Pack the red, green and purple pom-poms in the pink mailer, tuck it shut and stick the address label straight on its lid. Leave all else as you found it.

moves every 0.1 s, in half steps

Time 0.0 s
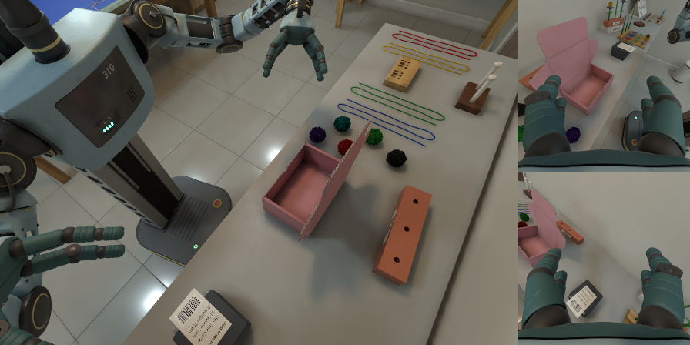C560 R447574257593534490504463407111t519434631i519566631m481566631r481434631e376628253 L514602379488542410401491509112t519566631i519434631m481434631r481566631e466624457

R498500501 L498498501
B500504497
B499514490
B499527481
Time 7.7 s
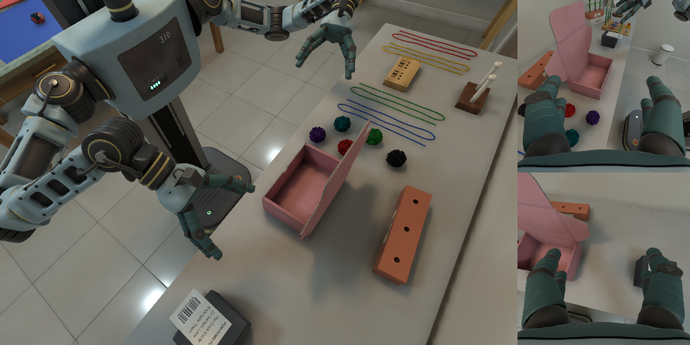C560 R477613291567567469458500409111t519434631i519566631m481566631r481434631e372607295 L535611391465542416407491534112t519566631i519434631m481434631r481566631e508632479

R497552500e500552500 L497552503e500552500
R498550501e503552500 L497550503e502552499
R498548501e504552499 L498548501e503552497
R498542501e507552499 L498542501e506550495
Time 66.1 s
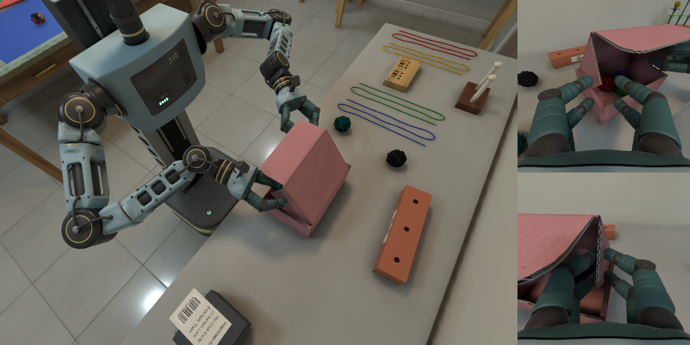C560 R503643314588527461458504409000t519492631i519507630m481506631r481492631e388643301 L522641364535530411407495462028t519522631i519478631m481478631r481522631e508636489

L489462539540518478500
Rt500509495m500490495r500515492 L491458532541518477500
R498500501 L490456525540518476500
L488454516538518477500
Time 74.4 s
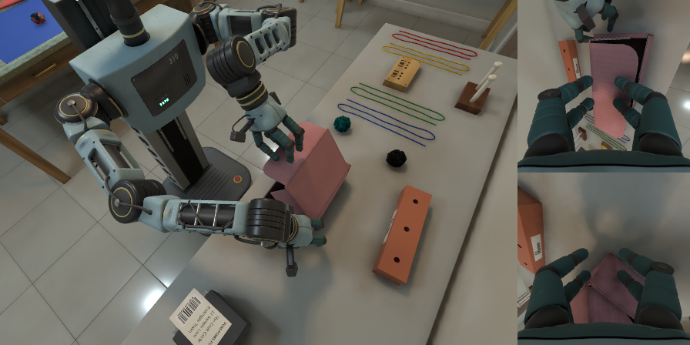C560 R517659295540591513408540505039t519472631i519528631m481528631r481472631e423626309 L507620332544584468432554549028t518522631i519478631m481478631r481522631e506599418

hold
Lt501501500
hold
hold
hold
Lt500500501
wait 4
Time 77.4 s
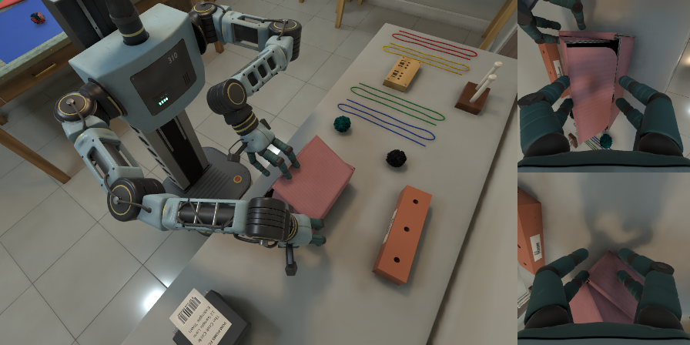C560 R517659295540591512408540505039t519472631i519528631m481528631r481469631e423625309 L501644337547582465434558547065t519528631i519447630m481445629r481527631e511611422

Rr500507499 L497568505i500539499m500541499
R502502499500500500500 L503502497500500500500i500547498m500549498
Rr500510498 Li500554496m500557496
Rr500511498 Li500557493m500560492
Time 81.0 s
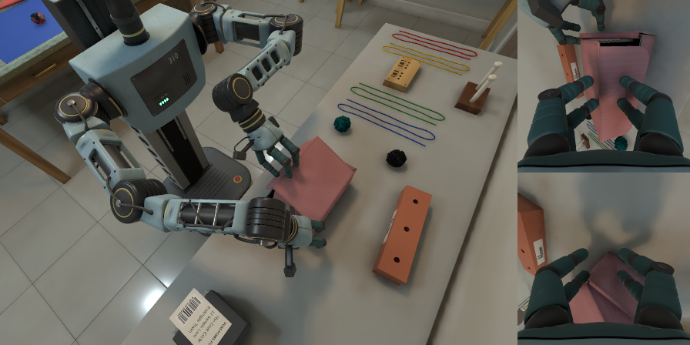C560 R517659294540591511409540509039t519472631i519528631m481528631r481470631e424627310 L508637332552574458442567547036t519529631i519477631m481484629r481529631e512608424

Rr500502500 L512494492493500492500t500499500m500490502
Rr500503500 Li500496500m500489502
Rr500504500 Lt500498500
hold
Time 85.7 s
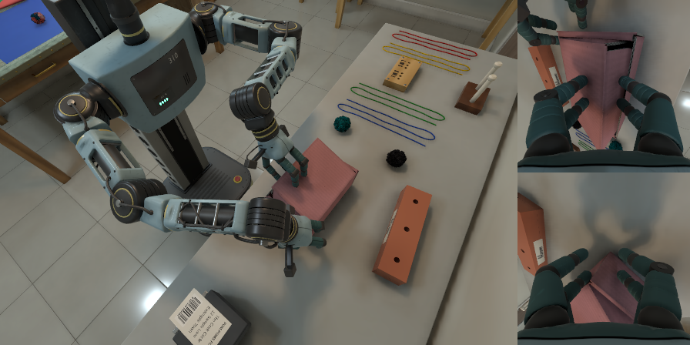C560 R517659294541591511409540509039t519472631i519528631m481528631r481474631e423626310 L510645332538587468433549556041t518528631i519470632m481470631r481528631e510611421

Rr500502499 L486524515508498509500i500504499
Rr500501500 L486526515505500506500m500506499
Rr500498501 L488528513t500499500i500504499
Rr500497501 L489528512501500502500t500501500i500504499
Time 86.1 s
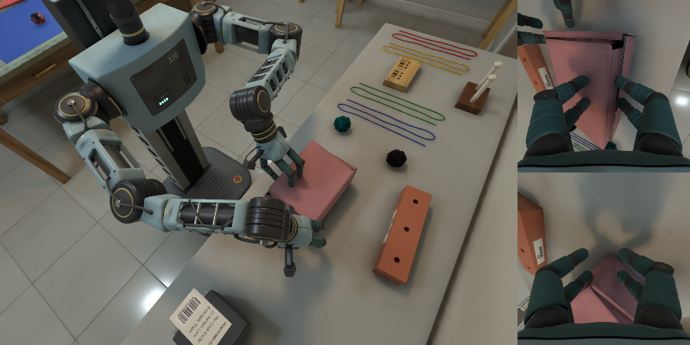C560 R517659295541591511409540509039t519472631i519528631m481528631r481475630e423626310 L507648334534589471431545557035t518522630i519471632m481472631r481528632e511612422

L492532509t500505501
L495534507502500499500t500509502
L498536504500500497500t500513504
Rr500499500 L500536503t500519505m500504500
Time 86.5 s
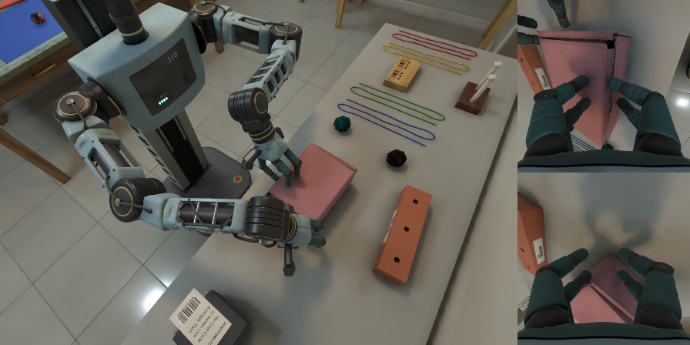C560 R517658295541591511409540509039t519472631i519528631m481528631r481473631e424626310 L506650335535589470431546556023t518511625i519472631m481472631r481528632e511614423

L500536503500500497500t500524506
Lt500528507
L503534500t501533508
Lt501537509
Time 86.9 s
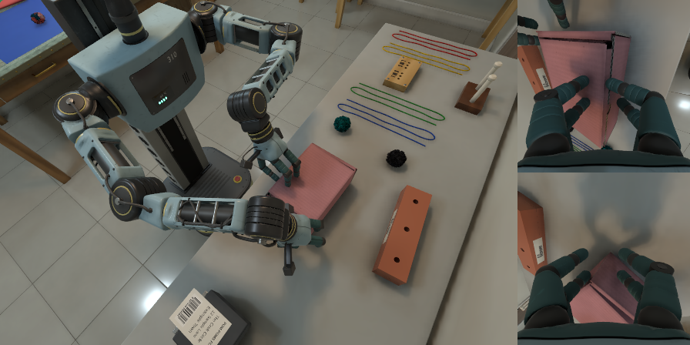C560 R517658295541591511409540509039t519472631i519528631m481528631r481472631e424626310 L506651335535588468432548555021t518510624i519473631m481472631r481528632e512614423

Lt501541508
Lt501544507
Lt501546507
Lt501547506i500501500
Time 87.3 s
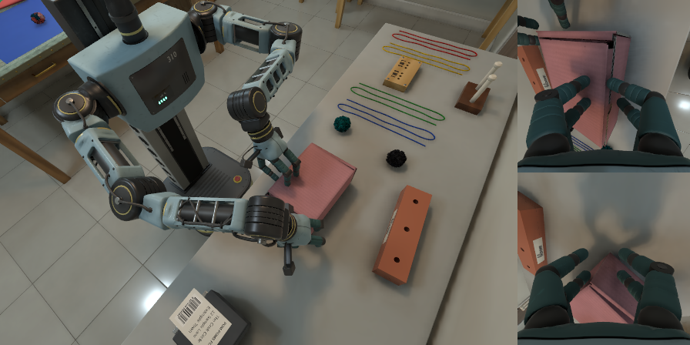C560 R517658295541591511409540509039t519472631i519528631m481528631r481472631e424626310 L506651335535588468432548555021t518511625i519474631m481473631r481528632e512614424

Lt501548505
Lt501549504i500499500
Lt501548504i500498500
hold
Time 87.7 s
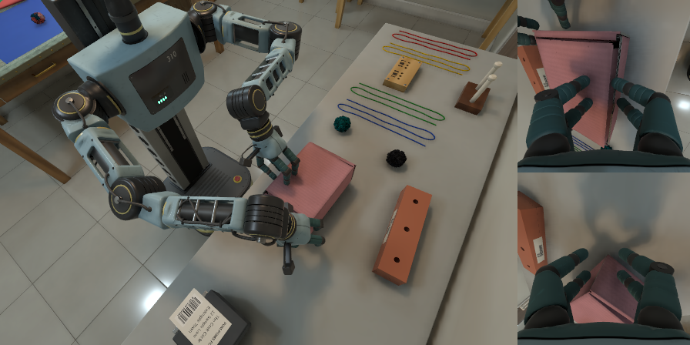C560 R517658295541591510409540508039t519472631i519528631m481528631r481472631e424626310 L505650336535588468431547555029t518518626i519473631m481476631r481528632e512614424

Lt501542504m500499500
hold
L506506495500500500500m500497500r500500499
Lt502538503
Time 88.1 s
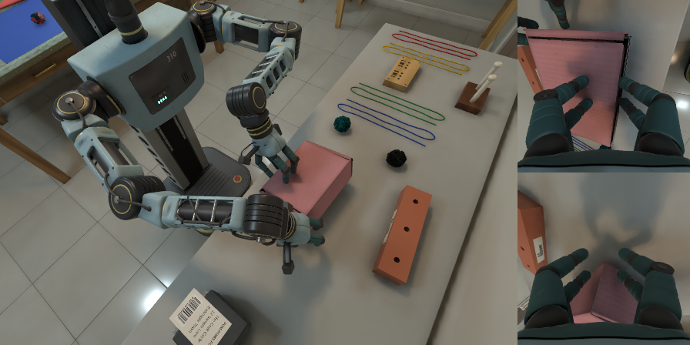C560 R517658295541591511409540508039t519472631i519528631m481528631r481472631e424626310 L505649336533589468431545556047t518536630i519472631m481475630r481533632e512614424

Lt502533502m500496501r500496499
Lt500493501
Lt499475502
Lt499474500
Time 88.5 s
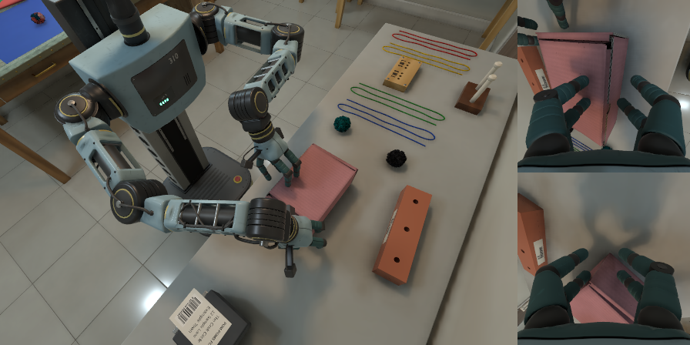C560 R517659294540591511409540509039t519472631i519528631m481528631r481472631e423627310 L506651335534589468431546556056t519544632i519472631m481472631r481528631e512614424

Lt499484499
hold
L500500500
hold
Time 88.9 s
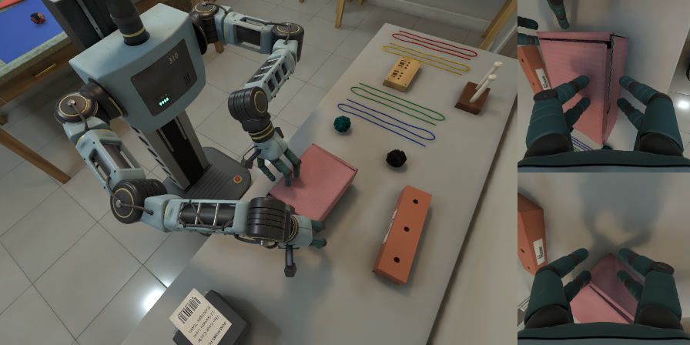C560 R517659294540591511409540509039t519472631i519528631m481528631r481472631e423626310 L506650335534588468431547556040t518528631i519472631m481472631r481528631e512614424

hold
L498502501
L498506501
L500512503
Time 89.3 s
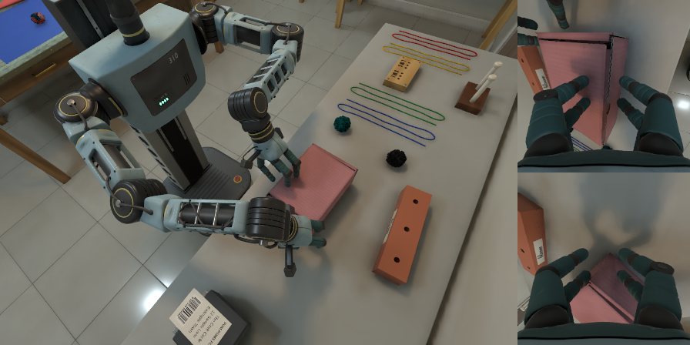C560 R517659294540591511409540509039t519472631i519528631m481528631r481472631e423626310 L506651335534588468431547556040t518528631i519472631m481472631r481528631e512614424

L500516503
L500516503
L500516503
L500514503m500501500
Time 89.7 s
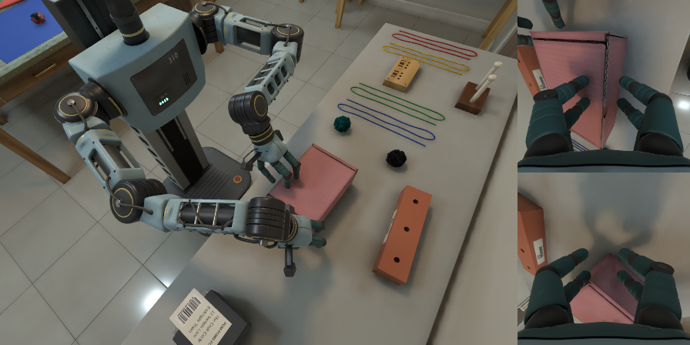C560 R517659294541591511409540509039t519472631i519528631m481528631r481472631e423626310 L506653335534588468431547556040t518528631i519472631m481471631r481528631e512615424

L500512503
hold
hold
hold
R500498500500502500500e507504508 L498500501
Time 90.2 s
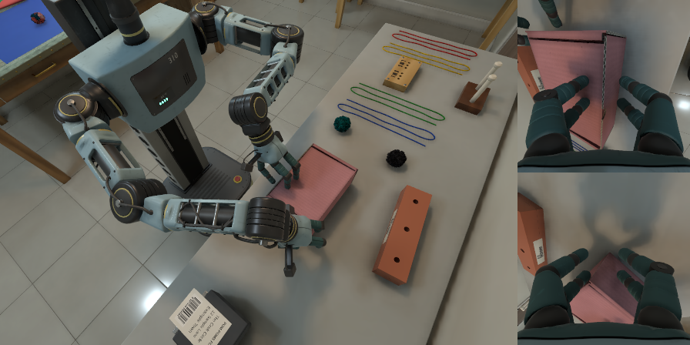C560 R517659294541591511409540509039t519472631i519528631m481528631r481472631e423626310 L506654335534588468431547556040t518528631i519472631m481471631r481528631e512616424

R500496494500504500500e511508512 L498496501m500502499
R495490488496504501500 L498488501
R485484483491500502500 L498482501
R474478480483492505500 L498478501
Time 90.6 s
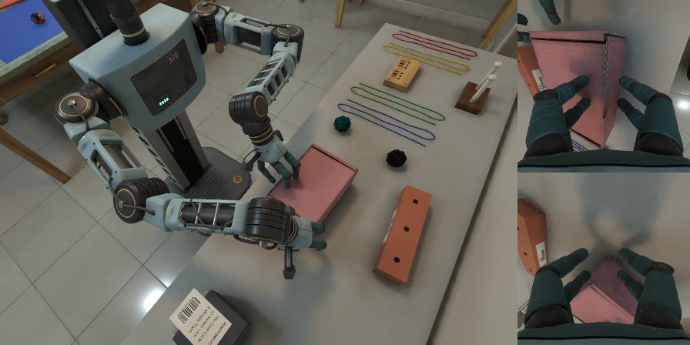C560 R517657292540591508409539509039t519472631i519528631m481528631r481472631e424627311 L506653335534588468431547556040t518528631i519472631m481473630r481528631e512615424

R464478481475482508500 L500476503m500499500
R460480482470476511500 L501474504500498503500m500499501
R458482486465472512500 L502474506498498504500
R457484487464472513500 L508474509495496507500
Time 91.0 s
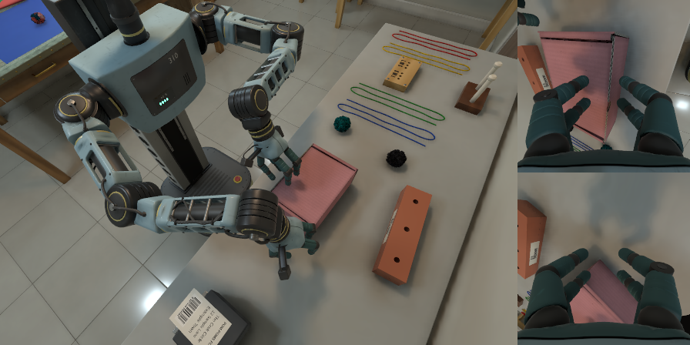C560 R511654289536593500407536495039t519472631i519528631m481528631r481472631e420626308 L506650335534589468431546555040t518528631i519472631m481472631r481528631e512613424

R457484490464470513500 L511474512494496511500
R458486489464470513500 L516476512491494514500
R458488489464470513500 L519478513490492516500
R458490489465472512500 L521480511490492516500
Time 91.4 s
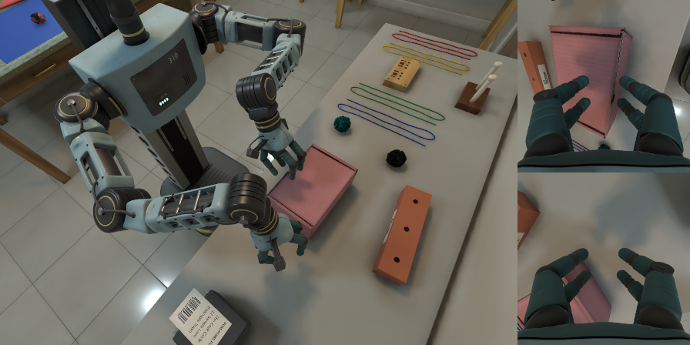C560 R503652286530594482408523468039t519472631i519528631m481528631r481472631e415626304 L508645337528590465425543551040t518528631i519472631m481472631r481528631e514613428

R458490492465472512500 L524482509492492515500
R458490492465472512500 L525484507491492514500
R458492492464470513500 L527486506489492515500
R460494490464470513500 L528488507490492516500
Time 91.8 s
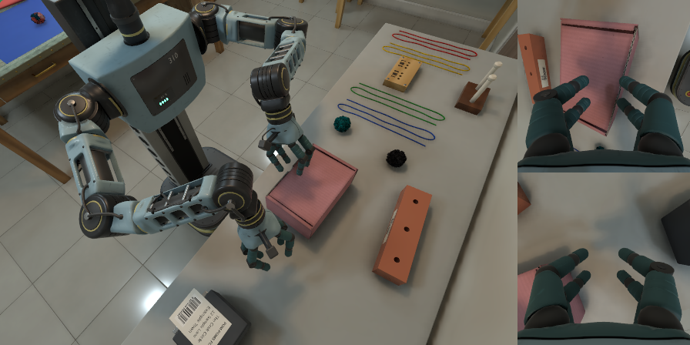C560 R497650284528591469413510452039t519472631i519528631m481528631r481472631e409626301 L512642338522590462420539545040t518528631i519472631m481472631r481528631e515614431

R460494490464470513500 L528488507490492516500
R460496490465472515500 L529490506490492516500
R458496492464472513500e457492484 L530490503489492515500
R459498493464472513500e454490484 L531490505489492515500
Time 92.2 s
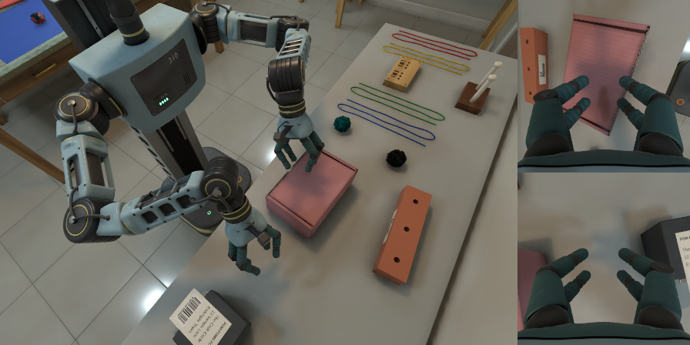C560 R489649281528584453425489435039t519472631i519528631m481528631r481472631e401626298 L517640338514589457414532539040t518528631i519472631m481472631r481528631e517615435

R459498493465472512500 L532490504489492515500
R459500493465472512500 L532492504492494515500
R459500493465470512500 L531492502492494515500
R459502493464470513500 L531494502490492516500
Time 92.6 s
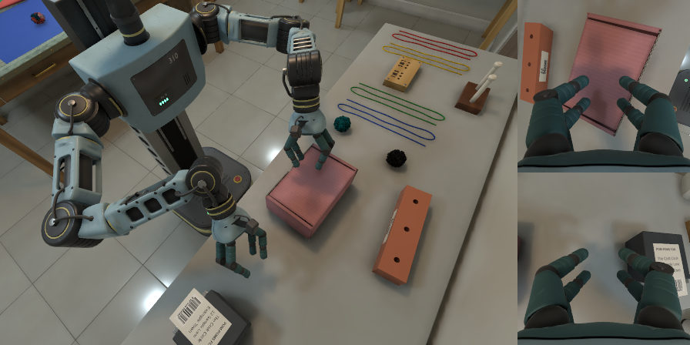C560 R482649280532574441438469428039t519472631i519528631m481528631r481472631e392625296 L523639339508588453409526533040t518528631i519472631m481472631r481528631e517616437

R459502493464472513500 L532494504489492515500
R459504493464472513500 L532492504489492515500
R459504493464472513500 L532494504489492515500
R458504492464472513500 L534494502490492516500
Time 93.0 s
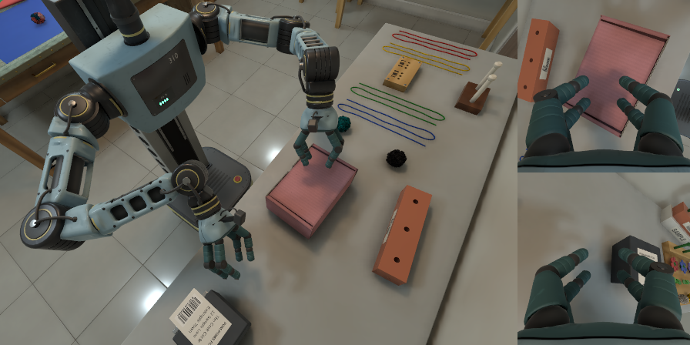C560 R475650278538563432454449427039t519472631i519528631m481528631r481472631e382624295 L529638339502585448406519528040t518528631i519472631m481472631r481528631e518618439

R458504492465470512500 L534494502490492516500
R457506493465470512500 L533492501490492516500
R457506493465470512500 L531492502491492514500
R457506493464472513500 L531494505491492514500
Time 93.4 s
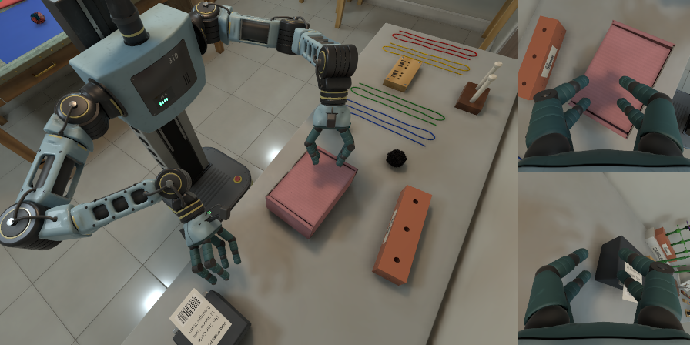C560 R468650276546551427471431433039t519472631i519528631m481528631r481472631e369623295 L534637338496582443403511522040t518528631i519472631m481472631r481528631e518619439

R455506491464472513500 L531494505491492514500
R455506491465472512500 L530494503490492516500
R458506492468474512500 L528494502492494515500
R465504493474480510500 L523494501494494511500
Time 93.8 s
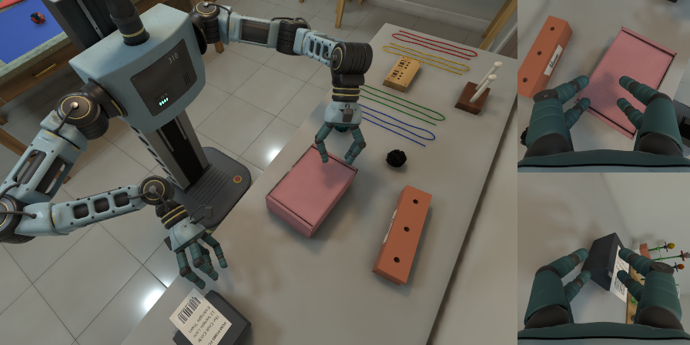C560 R461651274555539426487417446039t519472631i519528631m481528631r481472631e357620299 L540636338491579439402503518040t518528631i519472631m481472631r481528631e518619439

R473504497481484506500 L515496502495496507500
L508498503
R493500501496496501500
hold
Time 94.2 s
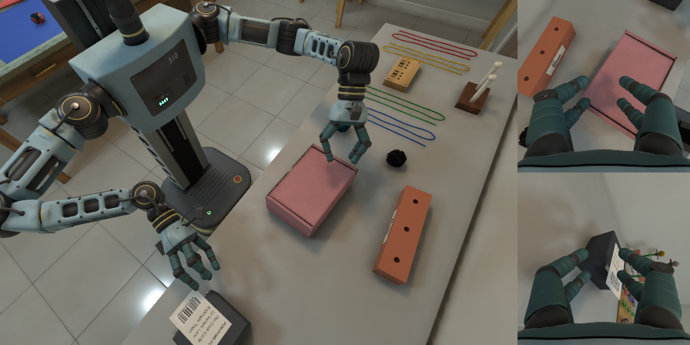C560 R458652274559534427493412453039t519472631i519528631m481528631r481472631e351618301 L542636338490577437401500516040t518528631i519472631m481472631r481528631e518620439

L500498503
R500498503
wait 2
R497498503496496501500t500505500i500495500m500495500r500505500
R491500502489492502500
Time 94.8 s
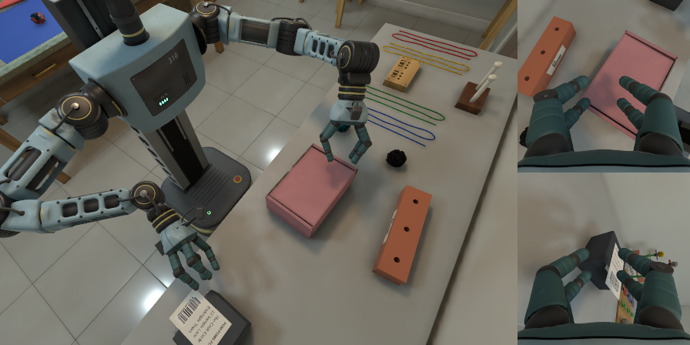C560 R458652274560534427494412454035t519474631i519526631m481526631r481474631e351618301 L542635339490577437401500516040t518528631i519472631m481472631r481528631e518620439

R480502502480486504500t500505500m500495500
R466504498473482505500t500505500i500495500m500495500r500505500
R451508490467478508500t500504500i500496500m500495500r500505500
R440508481464474508500t500505499i500492498m500492498r500508498
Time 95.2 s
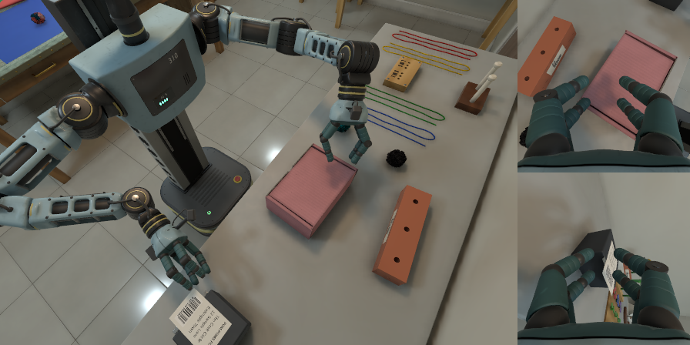C560 R452652273567524430501405469024t519480631i519520631m481520631r481480631e344615304 L542635339490577437401500516040t518528631i519472631m481472631r481528631e518620439

R435506469461474507500t500502500i500498500m500498500r500502500
R437504459464474508500t500507498i500490497m500490497r500509497
R458504455469480504500t500499501i500501501m500502501r500499501
R479506455474484501500i500502501r500498501
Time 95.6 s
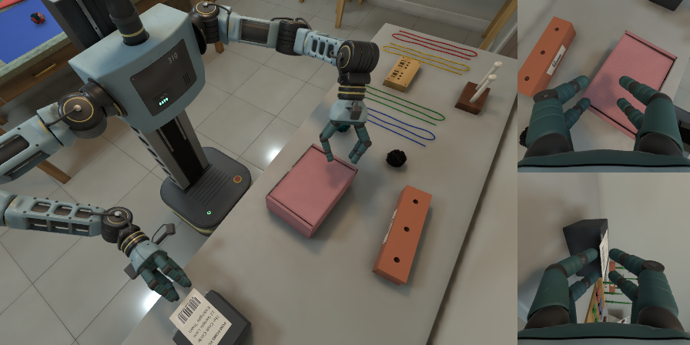C560 R443653265576512436507401489016t519483631i519515630m481515630r481484630e336608311 L542635339490577437401500516040t518528631i519472631m481472631r481528631e518620439

R504508462482492497500
R520508469489496496500t500499500
R521504479m500501500 L500498503498500501500
R516500488
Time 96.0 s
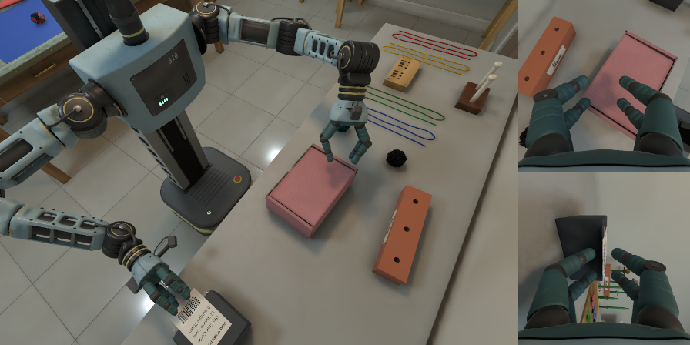C560 R446655260578507438506400496021t519481631i519518631m481519631r481481631e338611309 L542635338490577437401500516040t518528631i519472631m481472631r481528631e518620439

R509498495
hold
hold
R500498503
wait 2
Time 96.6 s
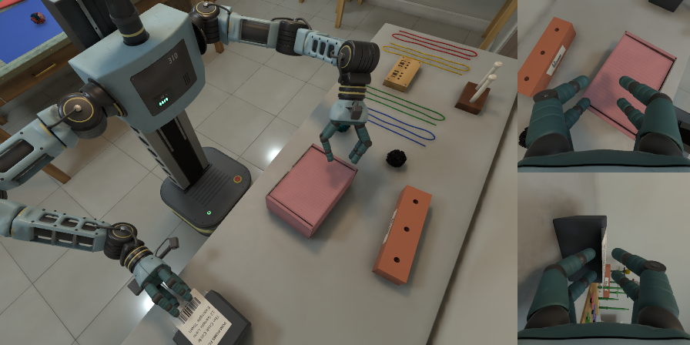C560 R446655259578507437506400496021t519481631i519518631m481519631r481481631e339612308 L542635338489577437401500516040t518528631i519472631m481472631r481528631e518620439

hold
Rt500505500i500495500m500495500r500505500
hold
Rt500505500m500495500
Rt500505500i500495500m500495500r500505500
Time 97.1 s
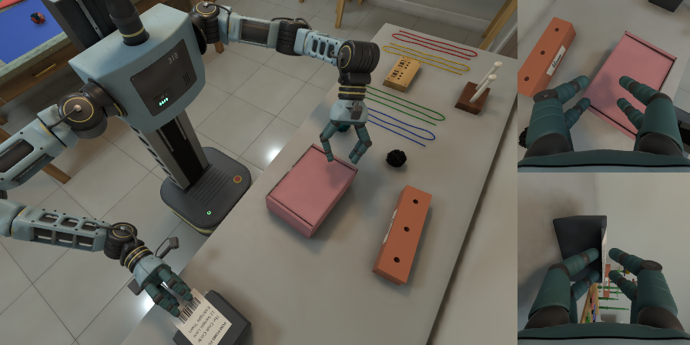C560 R446655259578507437506400496012t519486631i519514631m481515631r481485631e339612308 L542635338489577437401500516040t518528631i519472631m481472631r481528631e518620439

Rt500505500i500495500m500495500r500505500
Rt500505500m500495500
Rt500505500i500495500m500495500r500505500
Rt500505500i500495500m500495500r500505500
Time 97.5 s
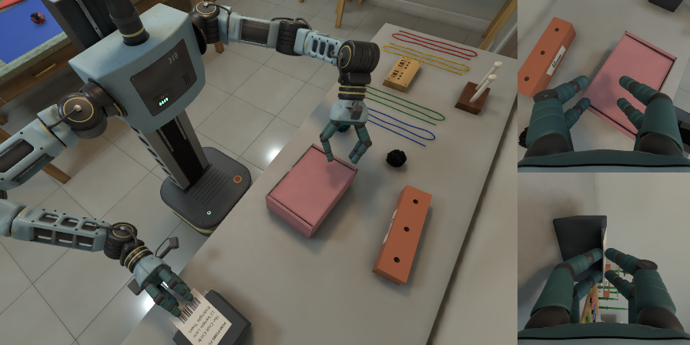C560 R446655259578507437506400496001t519492631i519510631m481509631r481490631e339612308 L542635338489577437401500516040t518528631i519472631m481472631r481528631e518620439

Rt500504500i500495500m500495500r500505500
R498494504t500501499i500498499m500498499r500501499
R498488504t500502498i500497498m500497498r500502498
R497476505
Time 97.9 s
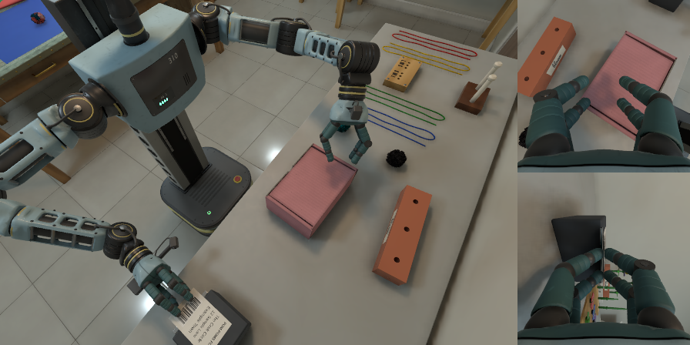C560 R446654259578507437506400495000t519493631i519508631m481507631r481493631e339612308 L542635338489577437401500516040t518528631i519472631m481472631r481528631e518620439

R494460508501500502500t500502499i500498499m500498499r500502499
R495444512
R503434519501500504500 L498498504
R528436532
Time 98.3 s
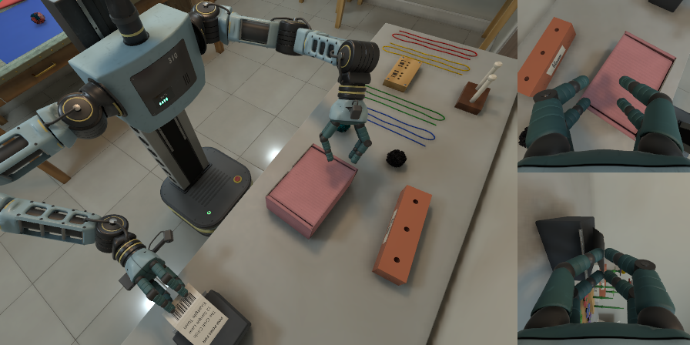C560 R446645261577509437507400495000t519493631i519508631m481507631r481493630e336608311 L542635339489577437401500516040t518528631i519472631m481472631r481528631e518620439

R552444550503500503500
R576456572
R591466585
R599474594501500502500
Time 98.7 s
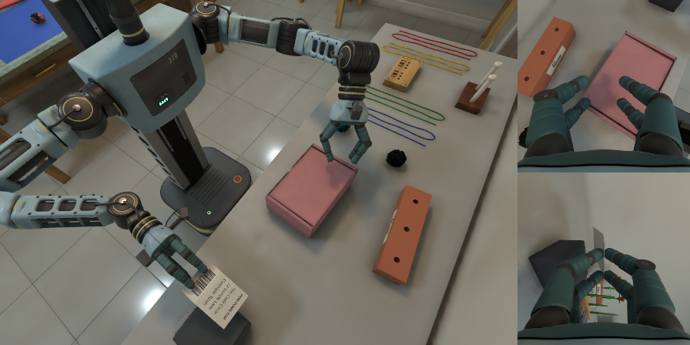C560 R457638271577511437508401493000t519493631i519508631m481507631r481493630e341612307 L542635338489577437401500516040t518528631i519472631m481472631r481528631e518620439

R601478600e603558442
R598482603501500502500e624562450
R597484607500500503500e636558458
R595488608503500503500e647556470
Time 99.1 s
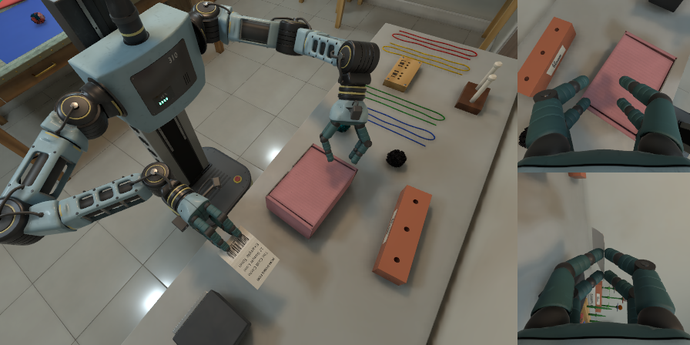C560 R477635290577512437510401493000t519493631i519508631m481507631r481493630e361622298 L542635338489577437401500516040t518528631i519472631m481472631r481528631e518620439

R594490610503500503500e653552483
R593492612503500503500e662546499
R591494612503500503500e662542518
R589496613503500503500e659534533
